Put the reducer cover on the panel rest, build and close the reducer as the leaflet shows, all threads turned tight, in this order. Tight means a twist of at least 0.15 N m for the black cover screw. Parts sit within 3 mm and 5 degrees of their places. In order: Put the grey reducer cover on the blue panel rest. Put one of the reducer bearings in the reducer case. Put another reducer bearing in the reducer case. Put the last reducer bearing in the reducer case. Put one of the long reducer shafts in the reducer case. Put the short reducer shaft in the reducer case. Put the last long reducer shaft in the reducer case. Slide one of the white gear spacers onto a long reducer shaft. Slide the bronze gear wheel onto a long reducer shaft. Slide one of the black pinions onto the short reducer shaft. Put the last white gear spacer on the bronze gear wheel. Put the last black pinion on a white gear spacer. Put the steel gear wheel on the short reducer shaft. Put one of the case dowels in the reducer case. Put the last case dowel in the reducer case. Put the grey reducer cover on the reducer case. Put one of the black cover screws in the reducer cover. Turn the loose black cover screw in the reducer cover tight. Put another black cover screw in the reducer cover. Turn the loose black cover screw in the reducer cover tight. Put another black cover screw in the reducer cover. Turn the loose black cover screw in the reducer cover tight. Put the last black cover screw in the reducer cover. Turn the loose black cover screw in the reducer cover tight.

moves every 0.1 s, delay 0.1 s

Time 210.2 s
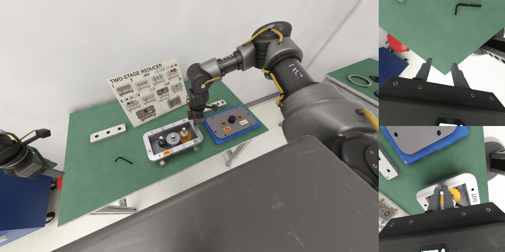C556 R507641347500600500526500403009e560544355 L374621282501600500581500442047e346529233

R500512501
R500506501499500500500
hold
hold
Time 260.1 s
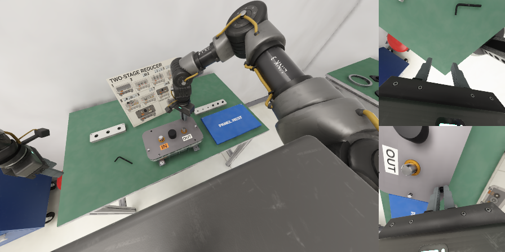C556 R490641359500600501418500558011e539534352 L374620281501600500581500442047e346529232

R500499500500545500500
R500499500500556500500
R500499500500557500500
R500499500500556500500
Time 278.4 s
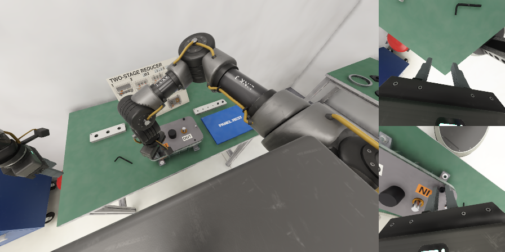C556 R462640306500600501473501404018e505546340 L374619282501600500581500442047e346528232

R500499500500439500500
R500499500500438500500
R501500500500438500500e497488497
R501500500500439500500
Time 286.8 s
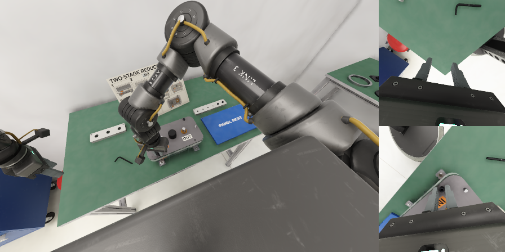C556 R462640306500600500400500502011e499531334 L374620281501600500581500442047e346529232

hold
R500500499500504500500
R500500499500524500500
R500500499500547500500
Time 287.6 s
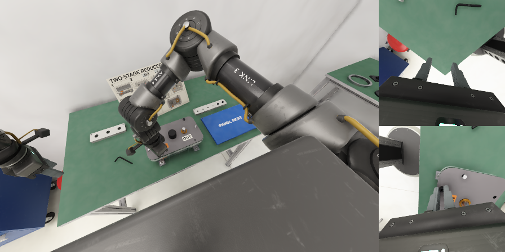C556 R462641306500600500433501574011e501535336 L374620281501600500581500442047e346529232

R500500500500561500500e505510505
R500500500500561500500
R499500500500562500500
R499500500500562500500
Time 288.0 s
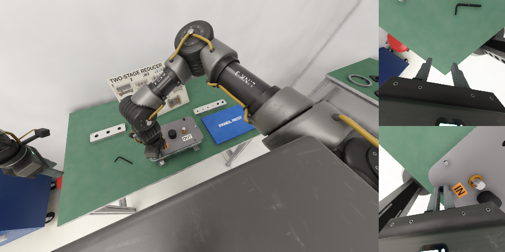C556 R462641306500600499513500599011e503540338 L374620282501600500581500442047e346529232

R499500500500561500500
R500500500501562500500e503511503
R500500501501562500500
R500500501500562500500e501501500
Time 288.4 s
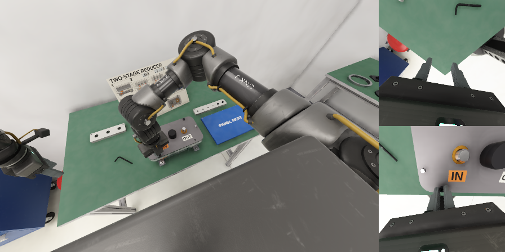C556 R462640306500600500584500554011e505545340 L374620282501600500581500442047e346528232

R500500501500562500500e499497499
R500500501500562500500
R500500501500562500500e499501500 Le500501500
R500500501500561500500e499496499
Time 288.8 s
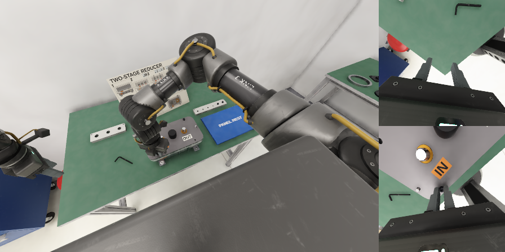C556 R462641306500600500595500470011e506546340 L374620282501600500581500442047e346529232

R500500501500561500500
R501500501500561499500e499499499
R501500501500562499500e498496499
R501500501500562500500
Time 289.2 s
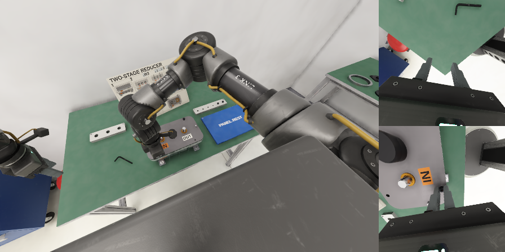C556 R462640306500600500538500408011e506546340 L374619282501600500581500442047e346529232

R501500500500561500500
R501500500500557499500e501509501
R501500500500537499500
R501500500500515500500
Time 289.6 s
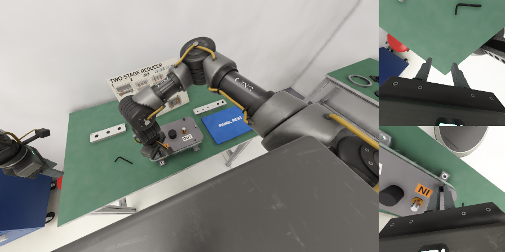C556 R462641306500600500459500409011e506548340 L374620281501600500581500442047e346529232

hold
hold
R501500500500500500510
R501500500500500500507
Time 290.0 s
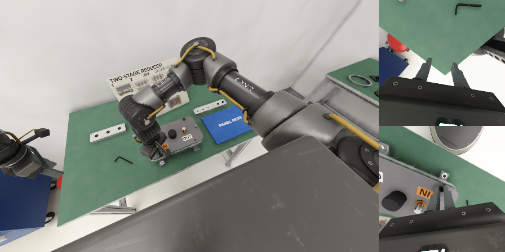C556 R462641306500600500453500412011e506549340 L374620282501600500581500442047e346529232

hold
hold
R500500500500496500500
R500500500500476500500
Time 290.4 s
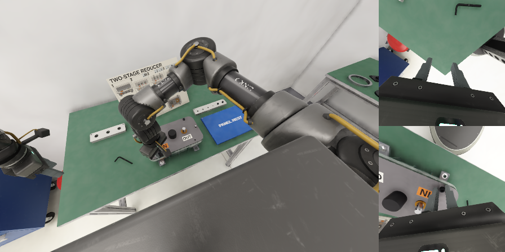C556 R462641306500600500454500411018e506549340 L374620282501600500581500442047e346529232

R500499500500454500500
R500499500500441500500e496486497
R500500499500438500500
R500500500500439500500
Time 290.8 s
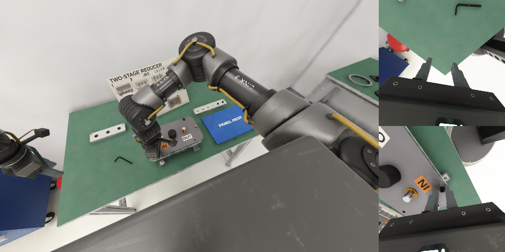C556 R462640306500600500506500400018e505546340 L374620282501600500581500442047e346529232

R500500500500439500500
R500500500500439500500e495487496
R500500500500438500500
R500499500500438500500
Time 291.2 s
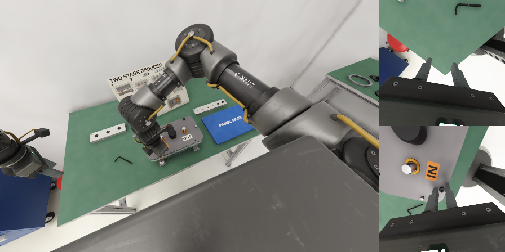C556 R462641306500600500586500449018e504542338 L374620281501600500581500442047e346529232

R500500500500439500500e497487496
R500500500500438501500
R501500500500439500500
R501499500500439500500e496486495
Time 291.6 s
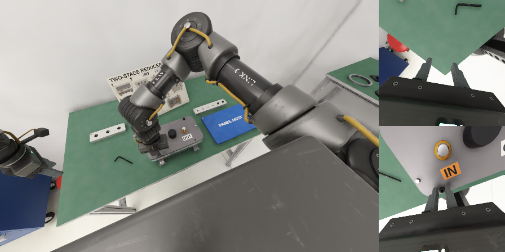C556 R462640306500600500594500534018e502535337 L374619282501600500581500442047e346529232

R500500500500439500500
R500499500500438500500
R500500499500439500500e500499500
R500500500500439500500
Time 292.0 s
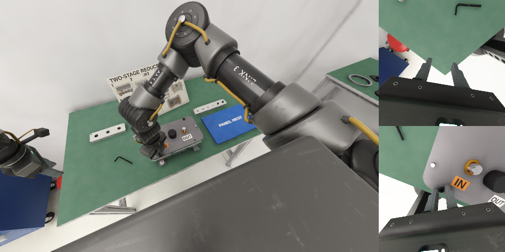C556 R462640306500600500535500594018e500531334 L374619282501600500581500442047e346529232

R500500500499439500500e502502502
R501499501500439500500
R500500500500438500500e500499500
R500500500500438500500e500502501
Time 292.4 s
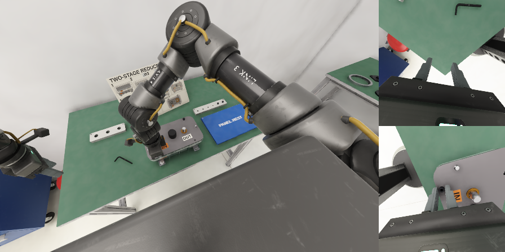C556 R462640306500600500451500587018e500531334 L374619281501600500581500442047e346529232

R500500499500439500500
R501500500500439500500e501501501
R501500500500443500482
R500500500499462500500e501502501
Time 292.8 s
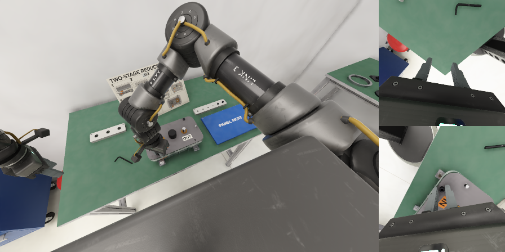C556 R462640306500600500402500519018e500531334 L374620282501600500581500442047e346529232

hold
R500500500500498500500
R500500500500504500500
R500500500500524500500
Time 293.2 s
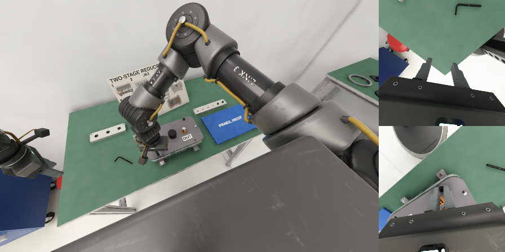C556 R462640306500600500400500496011e500531334 L374620282501600500581500442047e346529232

R500500500500547500500
R500500500500559500500
R500500500500561500500
R500500500500562500500
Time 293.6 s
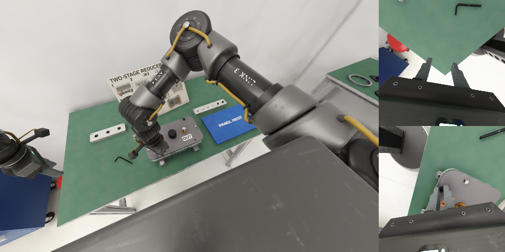C556 R462640306500600500418500557011e501535336 L374620282501600500581500442047e346529232

R500500500500562500500e504511504
R500500500500561500500
R500500500500561500500
R500500500500561500500
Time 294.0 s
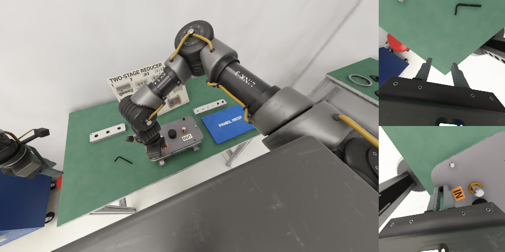C556 R462640306500600500491500600011e503540338 L374619282501600500581500442047e346529232

R500500500500562500500
R500500500500562500500e503511502
R500500500500561500500
R500500500500561500500e500503500 Le501499501
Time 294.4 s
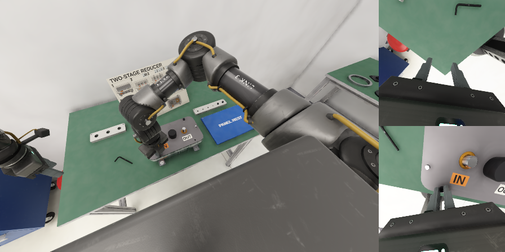C556 R462641306500600500571500571011e505546340 L374620282501600500581500442047e346529232

R500500501500562500500e499497498
R500500501500562500500
R500500501500562500500e499499499 Le500501500
R500500501500561500500e499497499
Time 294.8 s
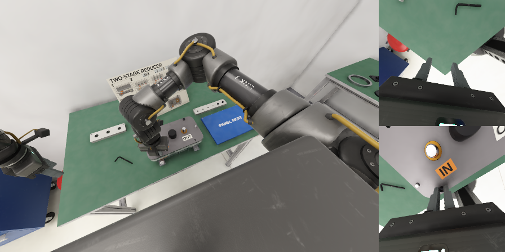C556 R462641306499600500600501502011e506546340 L374620282501600500581500442047e346528232

R500500501500561500500
R500500501500561499500e499498500
R500500501500561499500e497495498
R501500500500561500500
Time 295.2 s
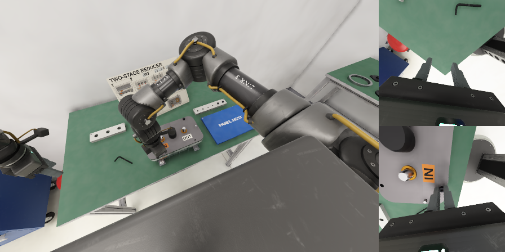C556 R462640306500600500557500418011e505546340 L374619282501600500581500442047e346528232

R501500500501561500500e500501501
R501500500500562500500e498497499 Le500499500
R501500500500558500510
R501500500500538500507
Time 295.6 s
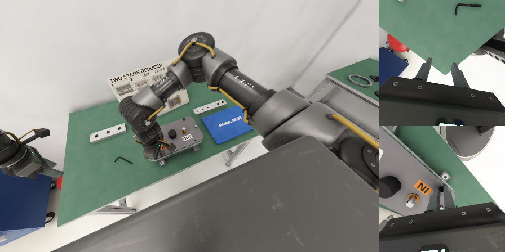C556 R462641306500600500474500403011e505545340 L374620282501600500581500442047e346528232

hold
hold
R500500500500496500500
R500500500500476500500
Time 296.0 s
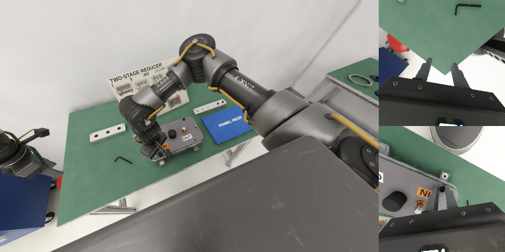C556 R462641306500600500454500411018e505547340 L374619282501600500581500442047e346528232

R500500500500453500500e497489498
R500500499500440500500
R500499500500438500500
R501500500500439500500
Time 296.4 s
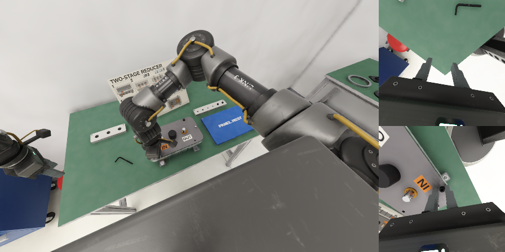C556 R462642306500600500517500401018e504545339 L374621281501600500581500442047e346529233

R500499500500439500500e496487496
R500500500500439500500
R500500500500439500500e495486494
R500499500500438500500
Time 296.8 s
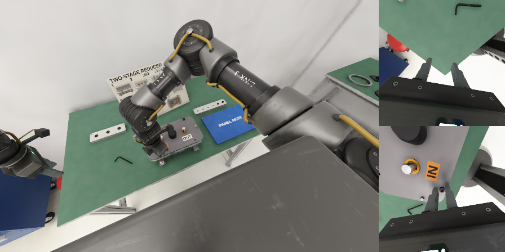C556 R462641306500600500586500449018e503539338 L374620282501600500581500442047e346529232

R501500500500438500500
R500499500500438500500e495488495
R500500500500439500500
R500500500500439501500
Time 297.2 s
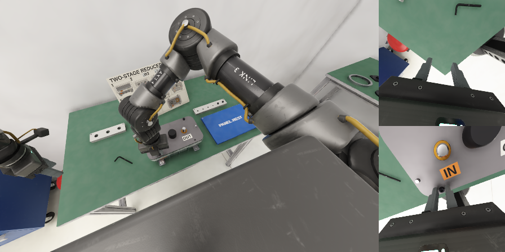C556 R462640306500600500597500523018e501534336 L374619282501600500581500442047e346528232

R501500500500439500500e500497499
R501500500500438500500
R500500500500439500500e501501501
R500500500500439500500
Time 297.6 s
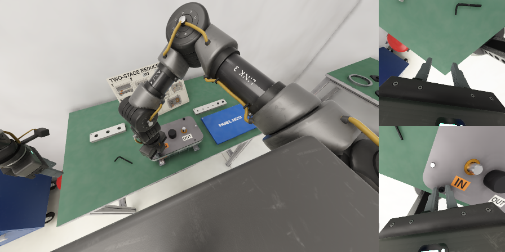C556 R462640306500600500535500594018e500531334 L374619282501600500581500442047e346528232

R500500500500439500500e500499500
R500500500500439500500e502503503
R500499499500438500500
R501500500500439500500e500500500
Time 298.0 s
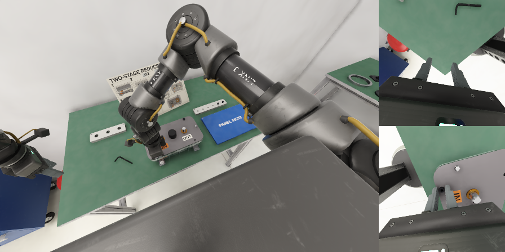C556 R462641306500600500451500587018e500532335 L374620282501600500581500442047e346529232

R501500500500439500500
R500500500499438500500e501502501
R500499500500443500482e502505503
R500500500500463500500
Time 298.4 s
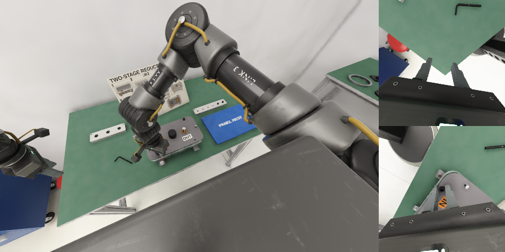C556 R462641306500600500402500519018e500531334 L374620282501600500581500442047e346529232

R501501500500485500500
hold
R500500500
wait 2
R500500500500522500500
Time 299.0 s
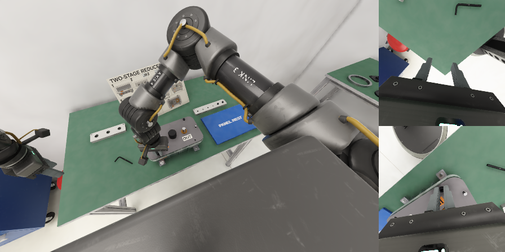C556 R462641306500600500400500496011e500533335 L374620282501600500581500442047e346529232

R500500500500544500500
R500500500500555500500
R500500500500556500500
R500500500500557500500e504510504
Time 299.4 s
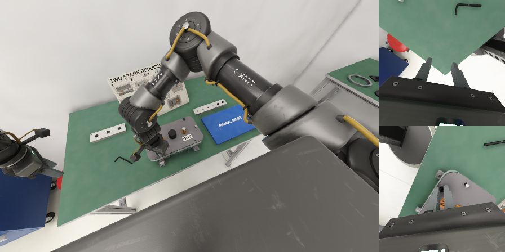C556 R462641306500600500410500544011e501536336 L374620282501600500581500442047e346529232

R500500500500557500500
R500500500500557500500
R500500500500557500500
R500500500500556500500
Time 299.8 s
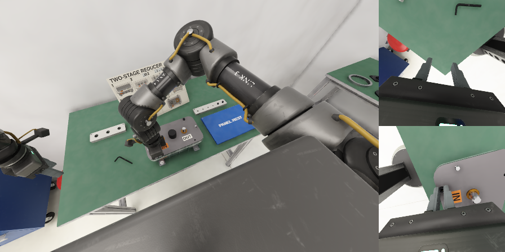C556 R462641306500600500470500595011e503540338 L374619282501600500581500442047e346528232

R500500500500556500500e504508504
R500500500500557500500
R500500500500556500500
R500500500500556500500
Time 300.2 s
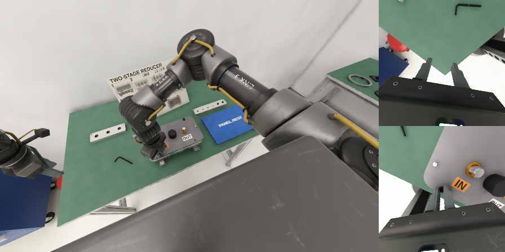C556 R462641306500600500547500588011e505545340 L374620282501600500581500442047e346529232

R500500500500557500500e500499500
R500500500500557500500
R500500500500557500500e500500500 Le500500499
R500500500500556500500e499496499
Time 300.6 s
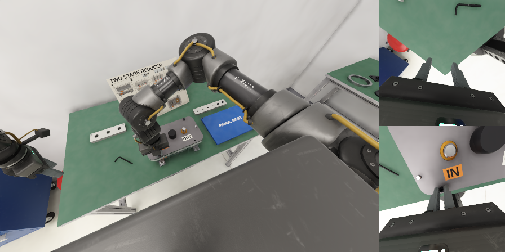C556 R462641306500600500596500527011e505547340 L374620282501600500581500442047e346529232

R500500500500554500500e498496498
R500500500500541500500
R500500500500530500500
R500500500500522500500
